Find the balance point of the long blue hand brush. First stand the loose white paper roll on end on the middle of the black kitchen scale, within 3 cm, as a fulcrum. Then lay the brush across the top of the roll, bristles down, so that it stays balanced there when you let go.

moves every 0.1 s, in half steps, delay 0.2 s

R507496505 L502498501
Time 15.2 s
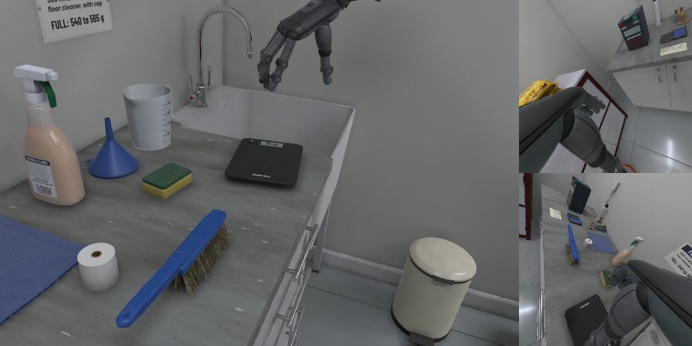C530 R524558448500600500409500459114t518487647i525624648m505625649r485625645l467623622e597479526 L583558198500600500591500541114t518513647i525376648m505376649r485375645l467377622e677551216

hold
Ri501500500r500488501l500497501
Ri502500500m502500500r500451492l502474508
Ri503500500r502430465l507437495
Rm502500500r503439437l509427462
Rr503470444l505453445
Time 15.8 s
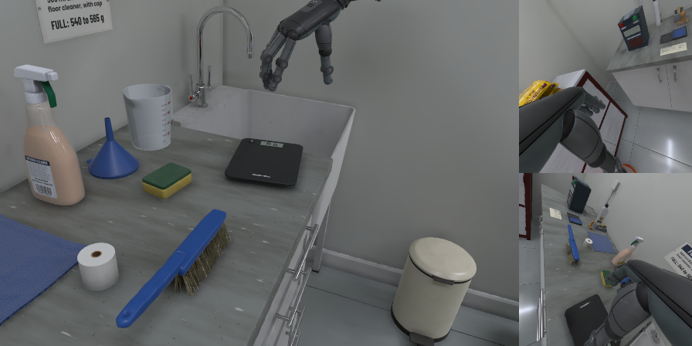C530 R525558448500600500409500459114t518487647i527624649m506625649r485577636l469594630e597477525 L582558198500600500591500541114t518513647i525376648m505376649r485375645l467377622e677551217

Rm501500500l502485454
Rr500500491l500500482
Ri500499500r500500497l501501493
R501496503t500503501i500494501m500496500
R494498498501500503500t500507501i500491501m500493500
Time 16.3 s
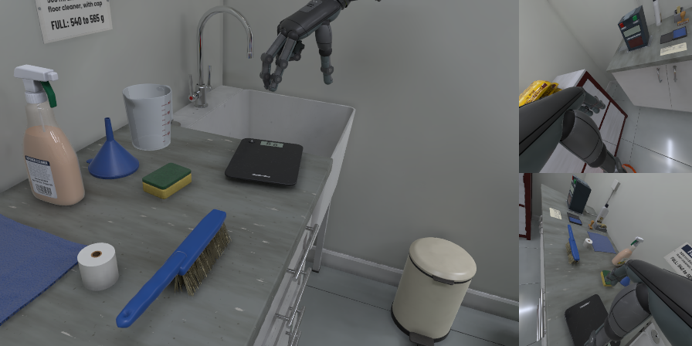C530 R525558448500600500409500459114t518487647i528624649m508625649r488548580l474546573e597477525 L582558198500600500591500541114t518513647i525376648m505376649r485375645l467377622e677551217

R489502489t500510501i500489500m500490500
R487504484502498501500t500511500i500489500m500489500
R485506479t500511500i500490500m500489500
R480506474502496501500t500509500i500496500m500495500
R473508465504496502500t500504500i500497500m500495500
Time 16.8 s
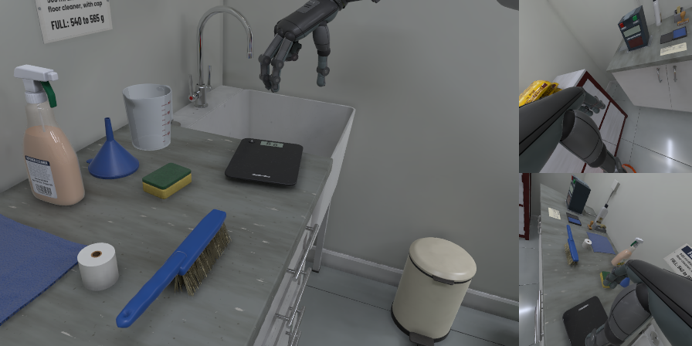C530 R522558446500600501409500459091t518501648i528608649m507611649r488547579l475547571e594502529 L582557198500600500591500541114t518513647i525376648m505376649r485375645l467377622e677550216

R466508457504494502500t500502500m500499500
R459510453506494502500t500511500i500494500m500494500r500501498l500500498
R451512445506494502500t500502500i500499500m500498500r500501500l500499500
R444516437507492505500t500508500i500496500m500495500r500500499l500500499
R437518428508492506500t500496500i500503500m500501500r500500501l501500501
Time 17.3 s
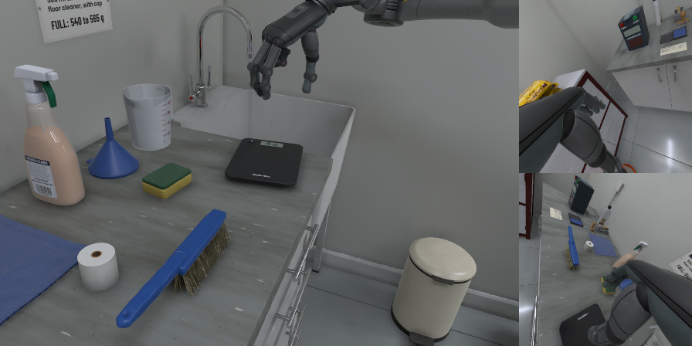C530 R515560438499600503410500456074t518511648i528602649m507604649r488548578l474547570e583531518 L582558198500600500591500541114t518513647i525376648m505376649r485375645l467377622e677551216

R430520419510490506500i500502500
R421522408512488507500t500495500m500501500
R414524401512486507500
R408526394514484508500
R405528391515484511500
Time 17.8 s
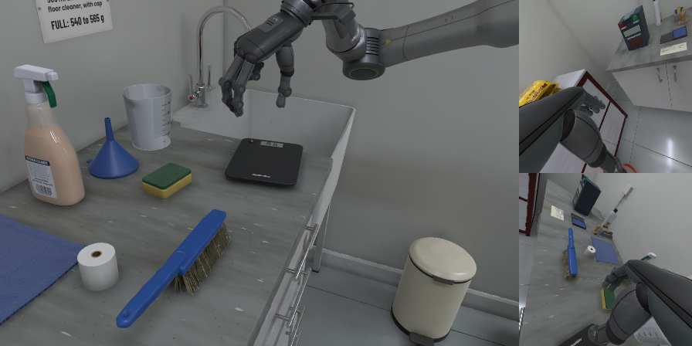C530 R500564423495599509414500449080t518507648i528604649m507605649r488548579l475547571e567557489 L582558198500600500591500541114t518513647i525376648m505376649r485375645l467377622e677550216

R403528390515482511500
R400528391514482512500
R400528391514484512500
R400530393514484514500
R398530392514484514500
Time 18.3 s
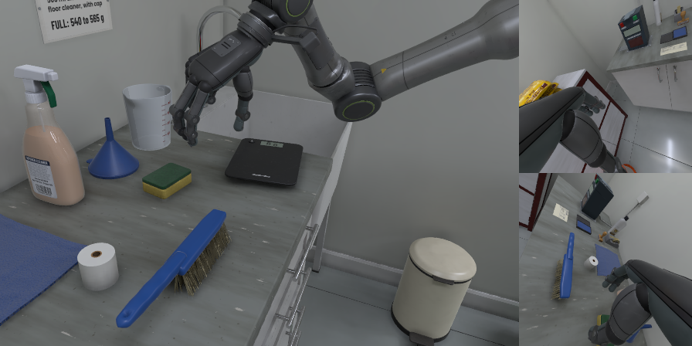C530 R480570402488598517420501440080t518507648i528604649m507604649r488548579l475547571e557567455 L582558198500600500591500541114t518513647i525376648m505376649r485375645l467377622e677550216

R397532394512484514500
R397532394512486514500
R400536397508488512500
R403542401506492511500
R410552410505494509500
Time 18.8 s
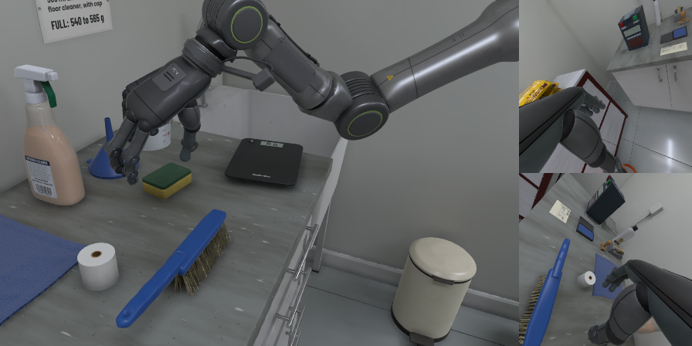C530 R460576380480595523427501432080t518507648i528604649m507604649r488548579l475547571e551562427 L583558197500600500591500541114t518513647i525376648m505376649r485375645l467377622e677550216

R421562426
R438570446
R461570469
R480560490498500506500
R492538503
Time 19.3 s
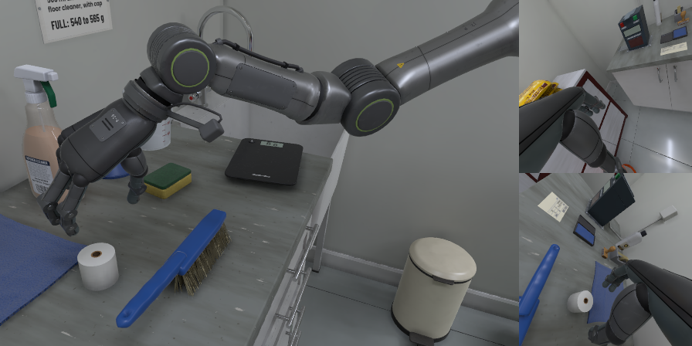C530 R445588364478594525429502430080t518507648i528604649m507604649r488548579l475547571e548552410 L583558197500600500591500541114t518513647i525376648m505376649r485375645l467377622e677550216

R498520510
hold
hold
hold
hold
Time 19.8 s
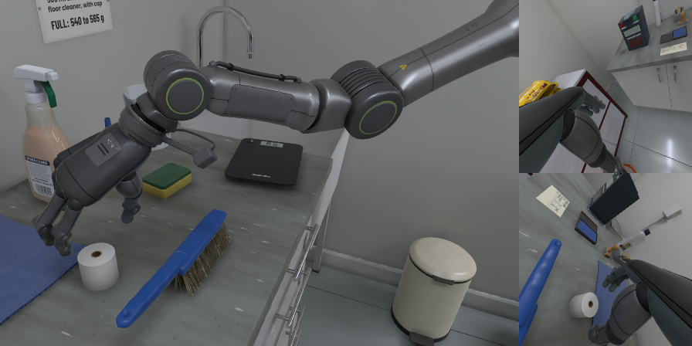C530 R444593364476594525429500430080t518507648i528604649m507604649r488548579l475547571e549553410 L583558198500600500591500541114t518513647i525376648m505376649r485375645l467377622e677550216

hold
hold
R503496508
hold
R503496508
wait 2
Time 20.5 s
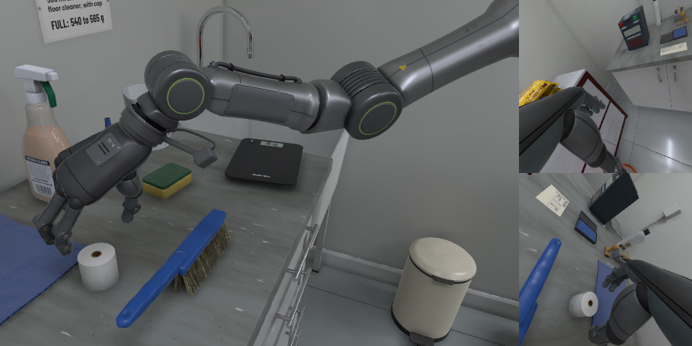C530 R444593365476594524429500430080t518507648i528604649m507604649r488548579l475547571e549554410 L583558197500600500591500541114t518513647i525376648m505376649r485375645l467377622e677550216

hold
R498516499t500501500i500499500m500498500
R496538494t500504500i500496500m500495500
R497560492
R498572495t500504500i500496500m500495500
R501570498t500504500i500496500
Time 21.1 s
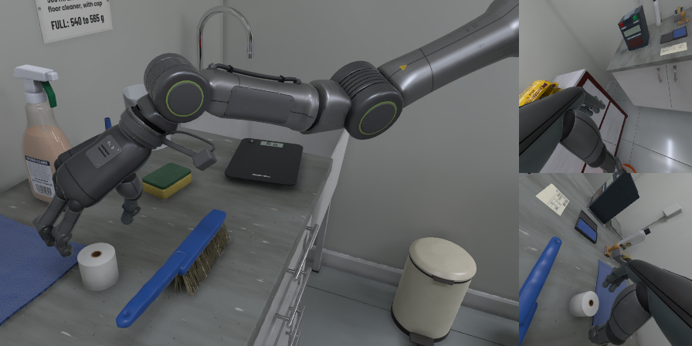C530 R444596364476594525428500430075t518509648i528602649m507601649r488548579l475547571e549553409 L583558198500600500591500541114t518513647i525376648m505376649r485375645l467377622e677550216

R502560501t500503500i500499500
R504538502t500514499i500493500m500493499r500500497l500500498
Rt500501500i500499500m501500500r500499500l500499500
Rm500501500r500500501
Rl500500501
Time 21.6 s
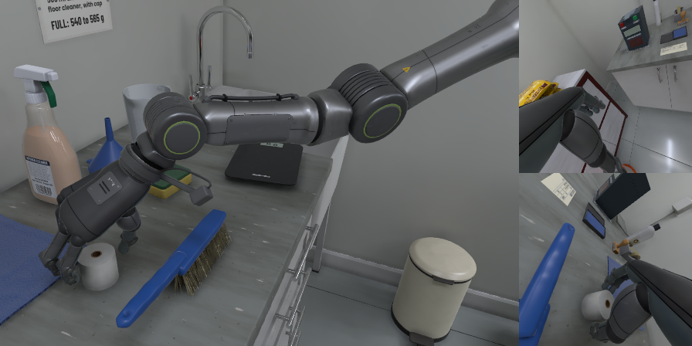C530 R443608363476594525429500430059t518518648i528596649m507595649r488548577l475547570e550554407 L583558197500600500591500541114t518513647i525376648m505376649r485375645l467377622e677550216

hold
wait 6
Rt500504500i500497500m500497500
Rt500508500i500493500m500493500
Rt500511500i500490500m500490500
Rt500506500i500493500m500493500
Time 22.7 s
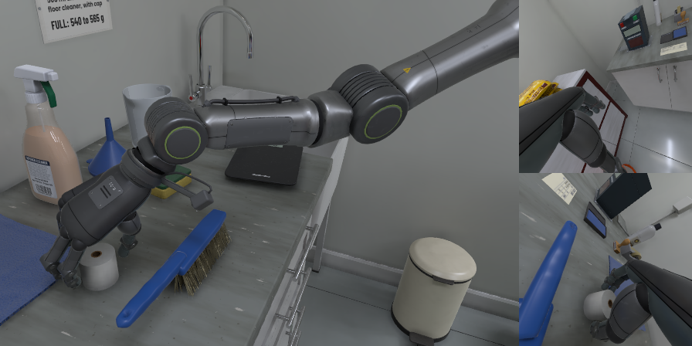C530 R443608363476594525429500430060t518517648i528595649m507595649r488548579l474546571e550554407 L583558197500600500591500541114t518513647i525376648m505376649r485375645l467377622e677550216

R506498502t500504499i500498499m500498499r500500499
Rt500509498i500497499m500497499r500500496l501501497
Rt501516497i499494499m500495498
Rr500500496l501501497
R503496503t501515498i499491499m500492499r500500497l501500497
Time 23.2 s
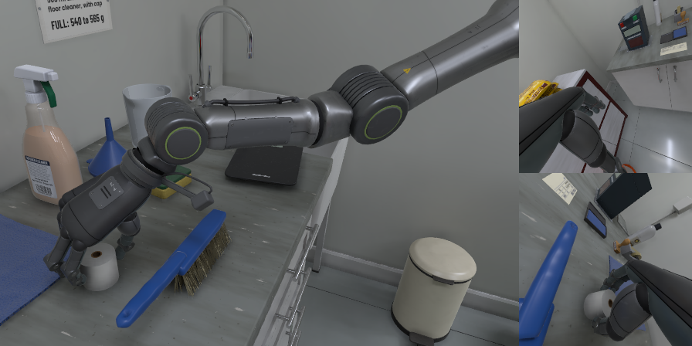C530 R443609363476594525428500430048t518524648i528590649m507589649r488548576l475547568e550554407 L583558197500600500591500541114t518513647i525376648m505376649r485375645l467377622e677550216

Rr500500497
Rm500491498r500500497l500500497
Rm500492498r500501497l500500497
hold
Rr500501497l500501497
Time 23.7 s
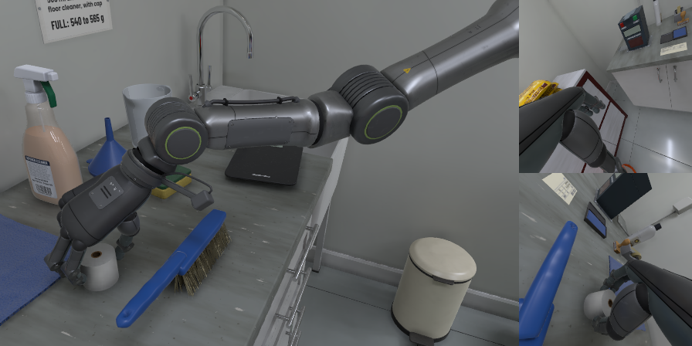C530 R443609363476594525429500430047t518524648i528588649m507588649r488548571l475548564e550554407 L583558197500600500591500541114t518513647i525376648m505376649r485375645l467377622e677550216

hold
R505484504r500501497
R505462504
R510436513t501516497r499501498l500501499
R519418527
R534414549r499502499
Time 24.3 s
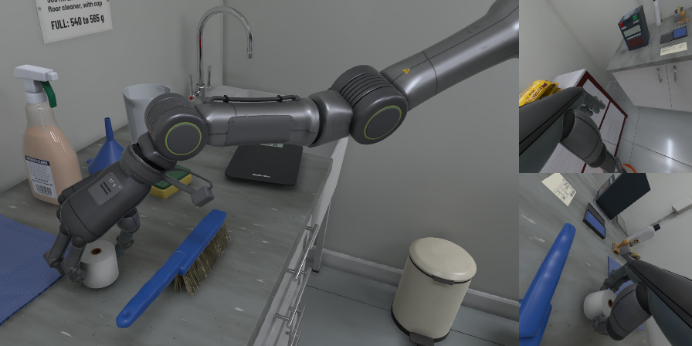C530 R443605363476594524429500430047t518523648i528588649m507588649r488550568l474549561e550555408 L583558197500600500591500541114t518513647i525376648m505376649r485375645l467377622e677550216

R550430573
R565448594499502497500
R575470612
R583484624
R587494630
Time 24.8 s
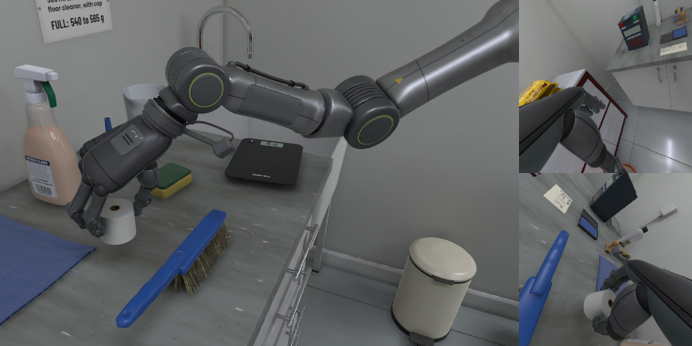C530 R452592376475594524428499430047t518524648i528588649m507588649r488551567l474550561e553565423 L583558197500600500591500541114t518513647i525376648m505376649r485375645l467377622e677550216

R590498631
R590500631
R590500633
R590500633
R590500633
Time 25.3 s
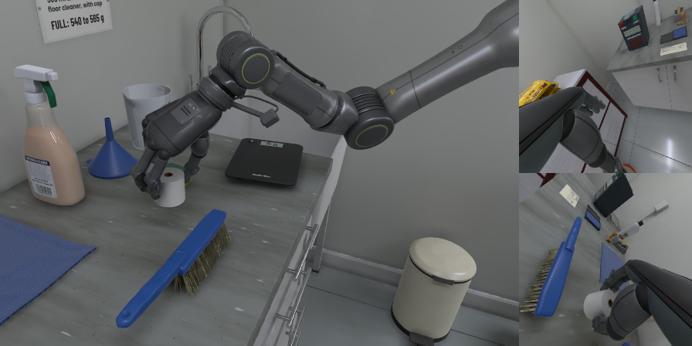C530 R469591401476594524428499431047t518524648i528588649m507588649r488551567l474550561e563576449 L583558198500600500591500541114t518513647i525376648m505376649r485375645l467377622e677550216

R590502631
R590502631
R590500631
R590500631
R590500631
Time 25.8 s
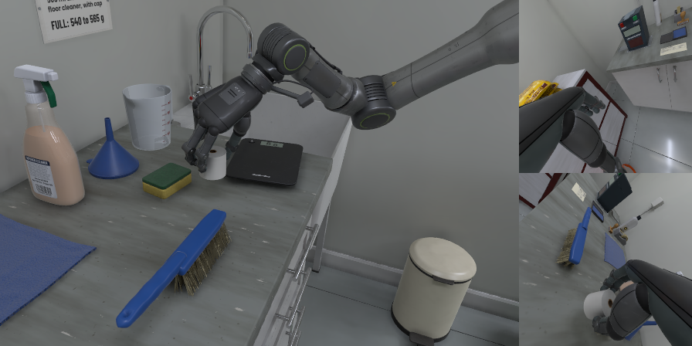C530 R486591426476594524428499431047t518524648i528589649m507588649r488551567l474550561e575575481 L582558198500600500591500541114t518513647i525376648m505376649r485375645l467377622e677550216

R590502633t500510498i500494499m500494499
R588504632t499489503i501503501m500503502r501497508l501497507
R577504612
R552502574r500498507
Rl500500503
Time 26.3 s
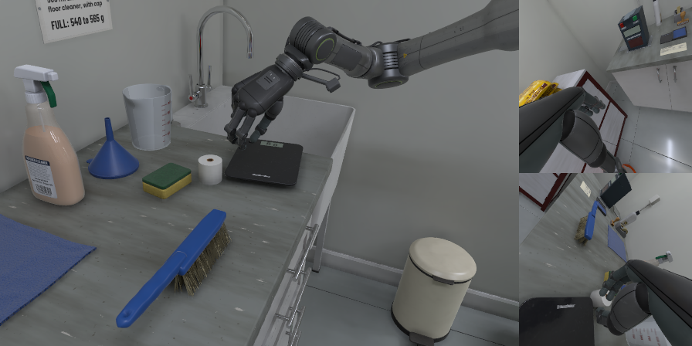C530 R502592451476594524428500431033t518531648i528583649m507583649r488548573l474547566e593557514 L583558198500600500591500541114t518513647i525376648m505376649r485375645l467377622e677550216

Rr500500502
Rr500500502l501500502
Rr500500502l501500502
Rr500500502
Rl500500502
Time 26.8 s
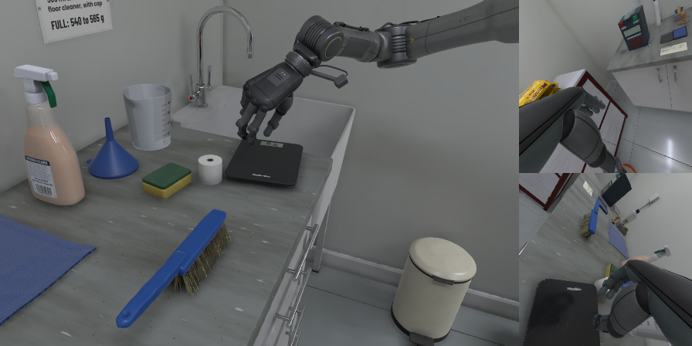C530 R505592455477594524428500431040t518527648i528584649m507584649r488548577l475546569e597552519 L582558198500600500591500541114t518513647i525376648m505376649r485375645l467377622e677551216

R500498500500498500500t500498499i500502500m500502500l500500501
R487498495497492497500t500495499i500506500m500506500r500500501
R473500491496486494500t500492500i500509500m500509500
R462500488494478489500t500490500i500511500m500511500
R455502488493470486500t500489500i500511500m500511500
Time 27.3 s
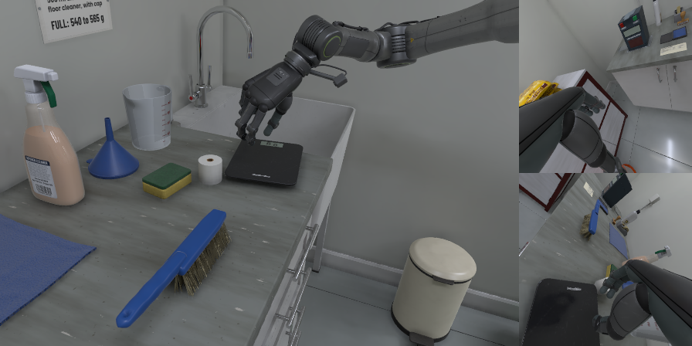C530 R504592455477595523430500428049t518523648i528589649m507589649r488548578l474546571e595552518 L583558198500600500591500541114t518513647i525376648m505376649r485375645l467377622e677551216

R449500487490464483500t500491500
R447500487489460480500
R447498487487460479500
R448498485487458479500
R446498484489458480500
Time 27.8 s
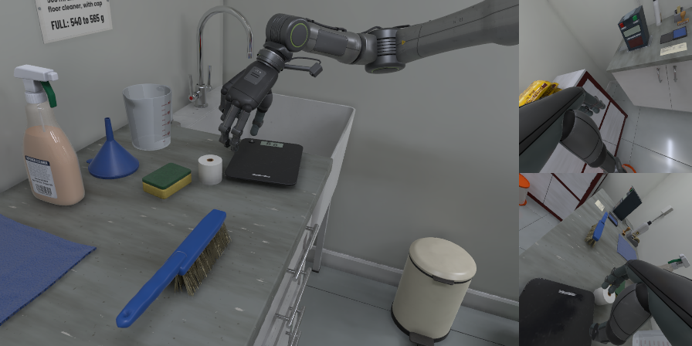C530 R494593452485598513448503414071t518511648i528600649m507600649r488548579l474546571e585554510 L582558198500600500591500541114t518513647i525376648m505376649r485375645l467377622e677550216

R447498482489458480500
R447500482490462483500
R451500482491466485500
R455500483494474489500
R463498485495482491500
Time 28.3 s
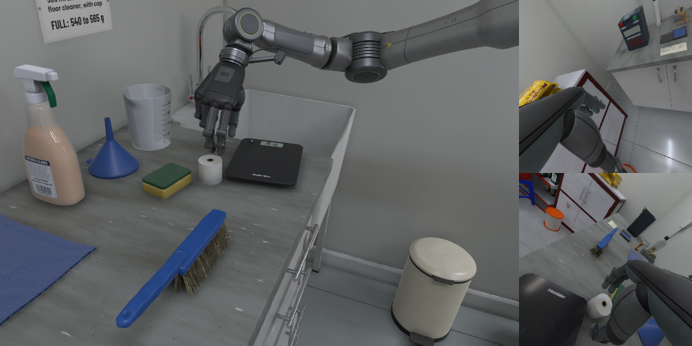C530 R483594448496600502473501404072t518511648i528600649m507600649r488548579l474546571e568555494 L582558198500600500591500541114t518513647i525376648m505376649r485375645l467377622e677550216

R476498490
hold
hold
hold
hold
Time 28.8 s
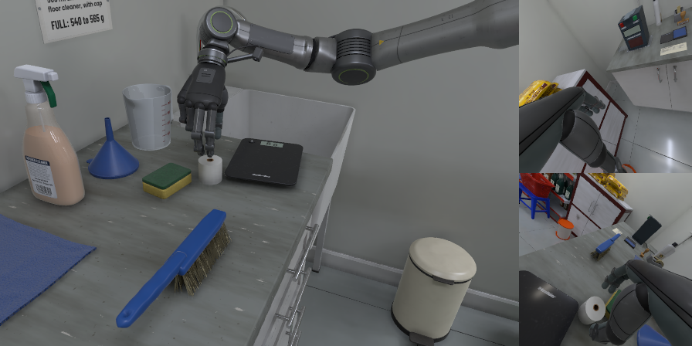C530 R479594446500600500481500402072t518511648i528600649m507600649r488548579l474546571e561552485 L582558198500600500591500541114t518513647i525376648m505376649r485375645l467377622e677550216

R503498499
hold
hold
R503498497
R502498496
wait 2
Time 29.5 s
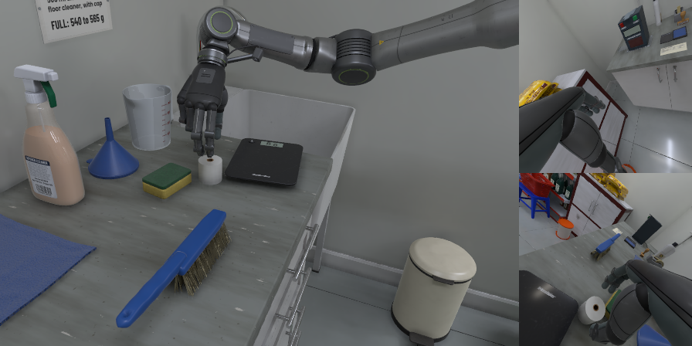C530 R478594446500600500481500402072t518511648i528600649m507600649r488548579l474546571e561553485 L582558198500600500591500541114t518513647i525376648m505376649r485375645l467377622e677550216

hold
R503500499t500503500i500499500
R503516499t500504500m500499500
R503534499t500508500i500497500m500497500r500500499l500500499
R503556499t500501500i500498500m500499500r500499500l501500500
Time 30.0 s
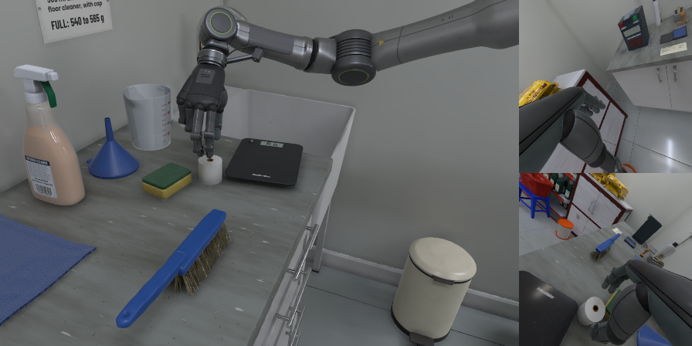C530 R478594446500600500481500402069t518513648i528600649m507600649r488548579l474546571e561553484 L582558198500600500591500541114t518513647i525376648m505376649r485375645l467377622e677550216

R501566498m500498500
R501564498502498501500r500500501
R501554498
R503534499
hold
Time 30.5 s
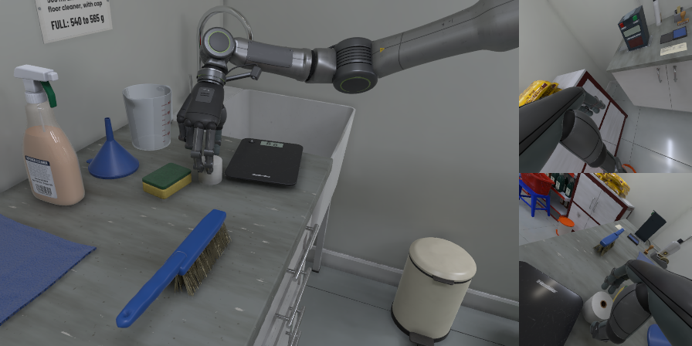C530 R478606445500600500482500402066t518514648i528598649m507598649r488548579l475546571e561557481 L582558198500600500591500541114t518513647i525376648m505376649r485375645l467377622e677550216

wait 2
R502498501
hold
Rt500502500i500498500m500498500
Rt500505500i500495500m500495500
Rt500509500i500491500m500491500
Rt500511500i500489500m500489500
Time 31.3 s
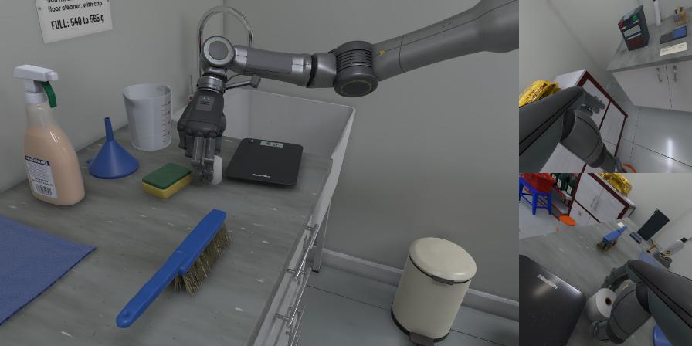C530 R478608445500600501482500402064t518515648i528597649m507597649r488548579l475546571e561558480 L582558198500600500591500541114t518513647i525376648m505376649r485375645l467377622e677550216

Rt500501500i500499500m500499500
Rt500506499i500498500m500498499r500500498l500500499
Rt501512498i499496499m500496498r500500496l500500497
Rt501516497i499493499m500493498
Rt501513498m500493498r500500496l501500497
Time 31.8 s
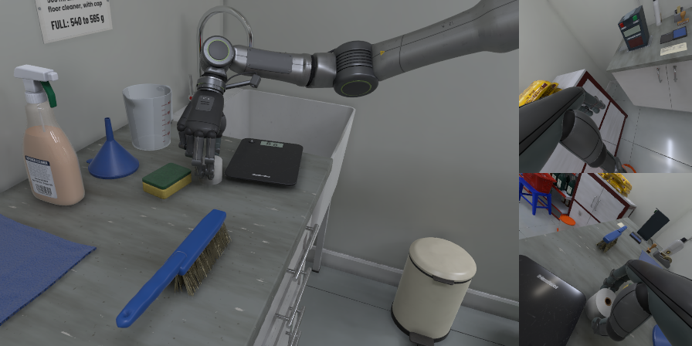C530 R478608445500600501482500402049t518523648i528590649m507590649r488548577l475547570e561558480 L582558198500600500591500541114t518513647i525376648m505376649r485375645l467377622e677550216

Rt501515498i499491499m500491498r500500497l501501497
Rr500500497l501501497
Rr500500497l500501497
Rr500501497l500500497
hold
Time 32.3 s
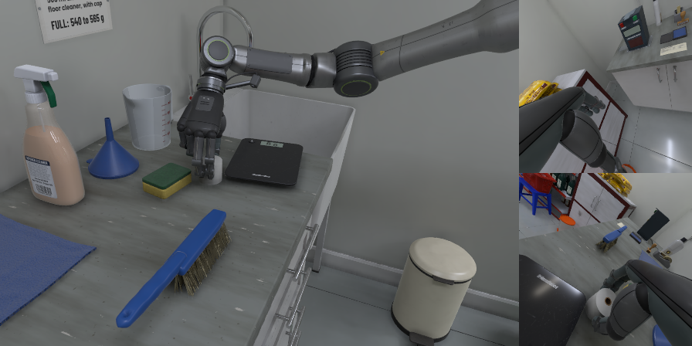C530 R478608445500600501482500402047t518523648i528588649m507588649r489548572l475548565e561558480 L582558198500600500591500541114t518513647i525376648m505376649r485375645l467377622e677550216

Rt500516497r499501497l500501497
R504494502
R504476502500502500500
R506452502500506500500r500501498l500501499
R518426510500516500500
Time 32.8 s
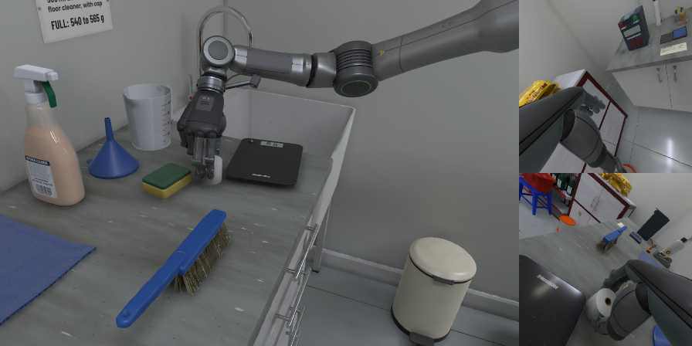C530 R478608445500600501482501402047t518523648i528588649m507588649r488549568l474549561e562558480 L582558198500600500591500541114t518513647i525376648m505376649r485375645l467377622e677550216

R533414520498526499500
R557420535497538501500r500502499
R575436544497546501500
R589460550498550499500
R595478553498550499500
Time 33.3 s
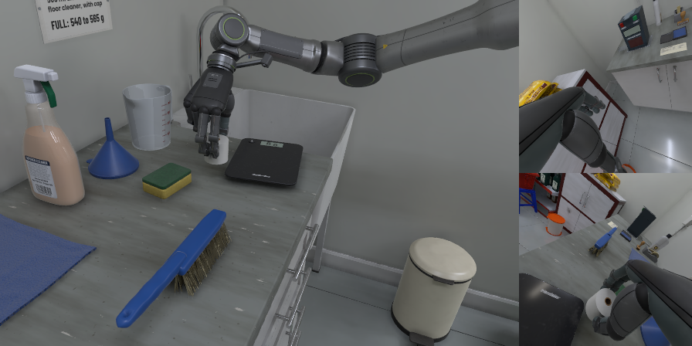C530 R484594450499600501464500407047t518523648i528588649m507588649r488551567l474549561e570555496 L582558198500600500591500541114t518513647i525376648m505376649r485375645l467377622e677550216

R599492554498550499500
R601502555498548499500
R599516553498542499500
R593530548496534498500
R570544536498522499500
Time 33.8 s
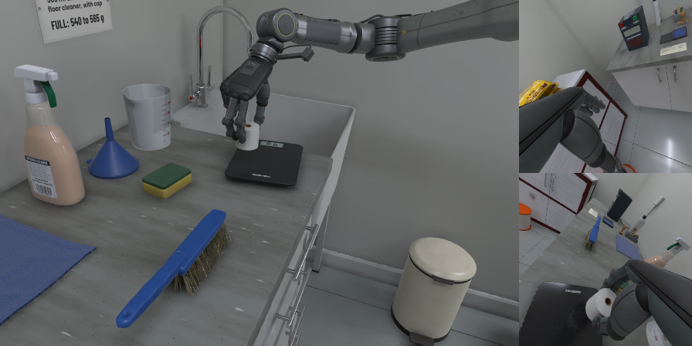C530 R502593461499600501435500424047t518523648i528588649m507588649r488551566l474549561e592544520 L582558198500600500591500541114t518513647i525376648m505376649r485375645l467377622e677550216

R543548522498512499500
R520538510
hold
hold
hold
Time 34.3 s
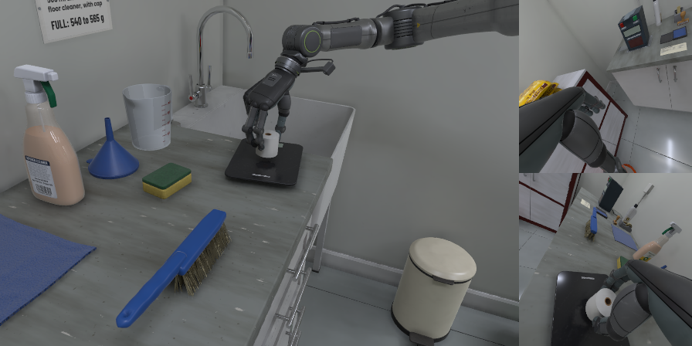C530 R511600465500600499428499430047t518523648i528588649m507588649r488551566l474549561e602541526 L582558198500600500591500541114t518513647i525376648m505376649r485375645l467377622e677551216

hold
hold
hold
R503502499
R503506499
R503510499
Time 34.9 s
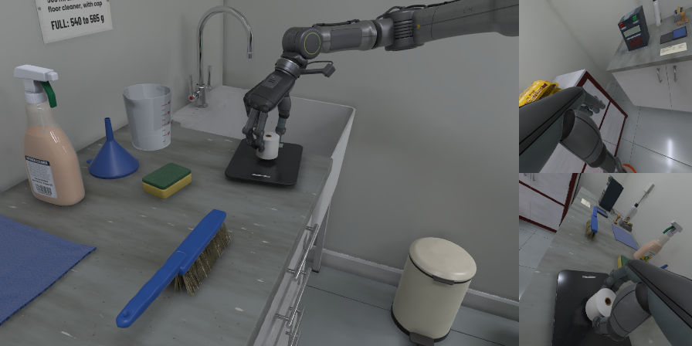C530 R511601465500600499428500430047t518523648i528588649m507588649r488551566l474549561e602542526 L582558198500600500591500541114t518513647i525376648m505376649r485375645l467377622e677551216

R502510501
R502510501
R502510501
hold
hold
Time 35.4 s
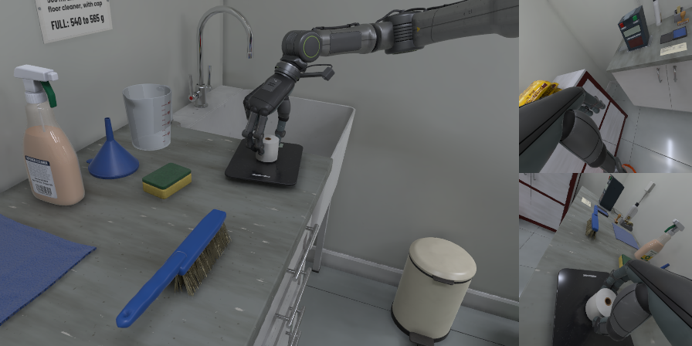C530 R511603465500600500428500430047t518523648i528588649m507588649r488551566l474549561e602544526 L582558198500600500591500541114t518513647i525376648m505376649r485375645l467377622e677550216

hold
R504500500t501512498i500494499m500494499
R504502500t500504500i500498500m500498500
Rt500499500i500501500m500501500
hold
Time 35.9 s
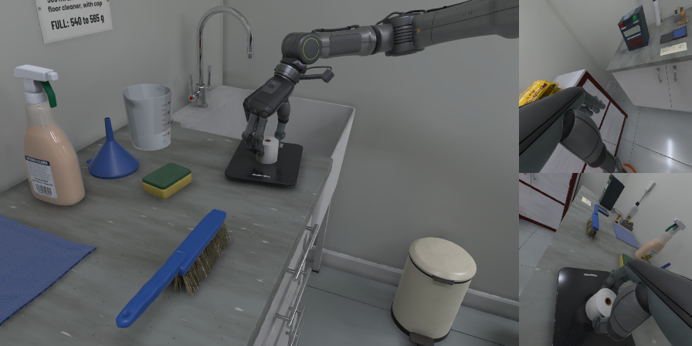C530 R511604465500600500428500430048t518523648i528588649m507589649r488551566l474549561e602545525 L582558198500600500591500541114t518513647i525376648m505376649r485375645l467377622e677551216

Rt500499500i500501500
R502496501i500501500m500501500
R502480501t500497500i500503500m500503500
R502460501t501493500i500507500m500507500r500498503l500499502
R502432496t501491500i500508500m500508500r500499504l500499504
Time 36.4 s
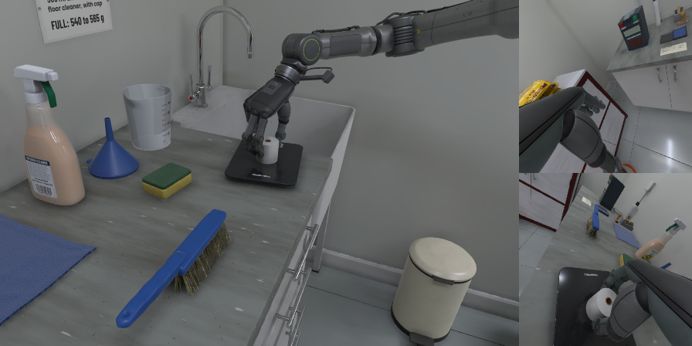C530 R511604465500600499428500430052t517521648i528590649m507590649r488551566l474549561e602545525 L582558198500600500591500541114t518513647i525376648m505376649r485375645l467377622e677551216

R498412488500502500500t501494500r500496506l500499504
R491398464500506500500t500497500r500498507l501498506
R481398436500514500500r500500505
R472418406500524500500r500501504l500500503
R464446385500536500500r500500503l500500502
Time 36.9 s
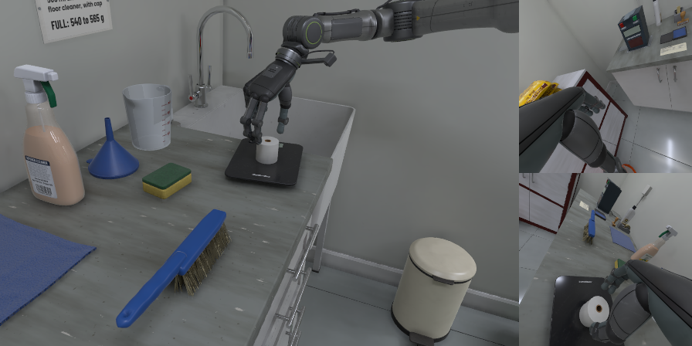C530 R510591463500600500427500432068t518513648i528598649m507599649r488547574l474547567e598533527 L583557198500600500591500541114t518513647i525376648m505376649r485375645l467377622e677551216

R458470372500544500500r500500502l500500502
R457484369500550500500r500500502
R458490372499552502500
R461494375501552503500l501500501
R463496381501552503500
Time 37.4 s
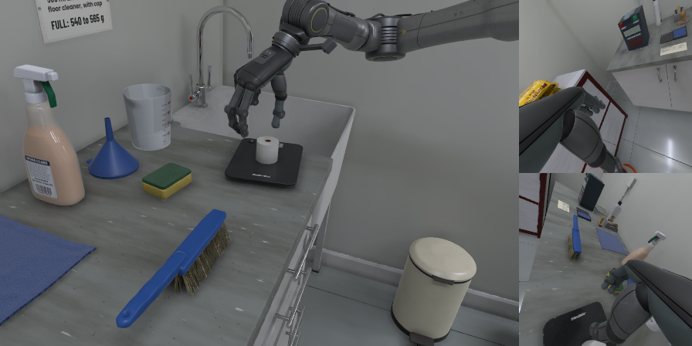C530 R503582440501600500412500452069t518512648i528599649m507599649r488548578l474547570e583555507 L582558198500600500591500541114t518513647i525376648m505376649r485375645l467377622e677551217

R464496383502552501500
R466496384500552500500
R466498384500552500500 L502498501
R465498381502552501500
R464500379503552499500
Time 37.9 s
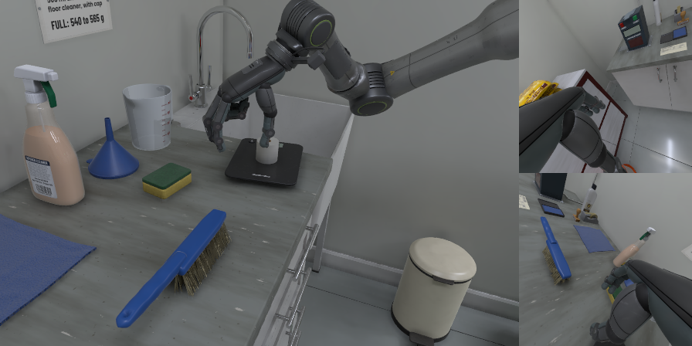C530 R495581417500600499401500485069t518512648i528599649m507599649r488548579l475547571e570575471 L583558198500600500591500541114t518513647i525376648m505376649r485375645l467377622e677550216

R463500372503552499500
R461502366503550499500
R458504361503546499500
R458508363502540501500
R461524375502528501500
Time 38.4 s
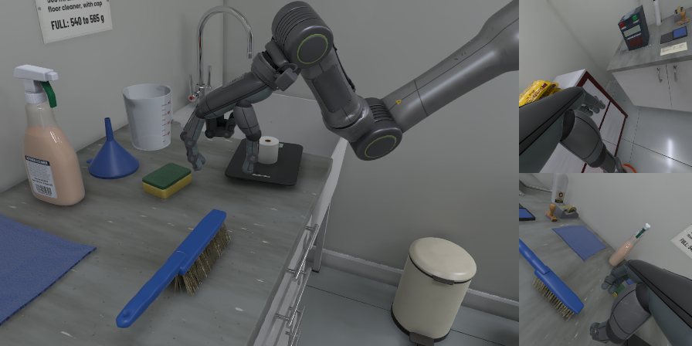C530 R487581393500600499402500521069t518512648i528599649m507599649r488548579l475547571e564579429 L582558198500600500591500541114t518513647i525376648m505376649r485375645l467377622e677550216

R468540395
R478554428
R488558462
R495546487
hold
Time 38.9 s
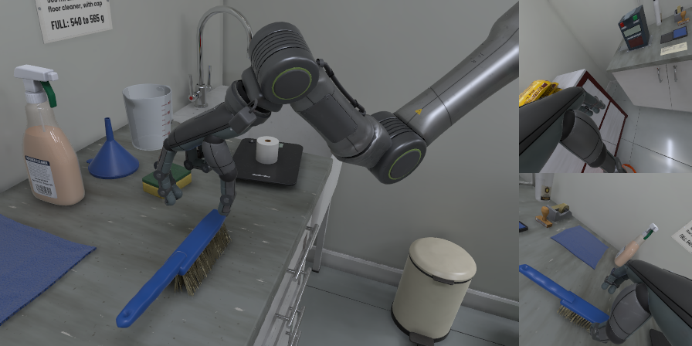C530 R480587371501600500407501536069t518513648i528599649m507599649r488548579l475547571e565576408 L582558197500600500591500541114t518513647i525376648m505376649r485375645l467377622e677550216

hold
hold
hold
R501500503
hold
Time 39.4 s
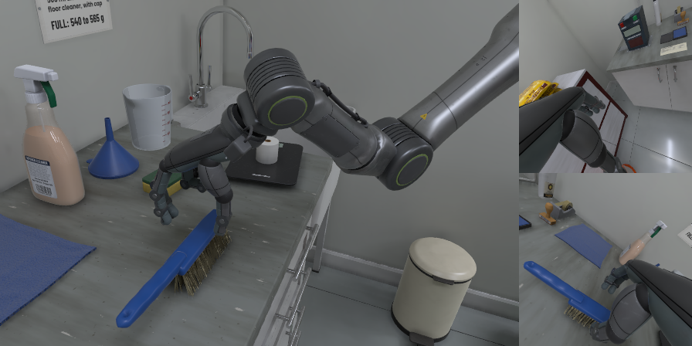C530 R479592370500600500407500535069t518513648i528599649m507599649r488548579l475547571e566577407 L583558197500600500591500541114t518513647i525376648m505376649r485375645l467377622e677550216

hold
hold
R500500506
hold
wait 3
R500512500t500502500i500498500m500498500
